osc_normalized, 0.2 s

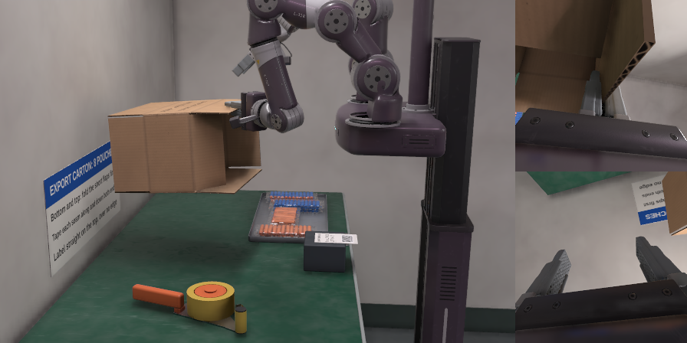R 474 -362 492, 71 0 -70, 0 100 0, 94. L 427 55 426, 73 -68 0, 0 0 100, 7. Base. Camera 109 1737 658, 14 -96 -23, -99 -15 0

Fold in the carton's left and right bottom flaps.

[0.000, 0.004, 0.001, 0.000, 0.000, 0.000, -1.00, 0.000, 0.004, 0.000, 0.000, 0.000, 0.000, 1.00, 0.034, 0.369, -0.081]
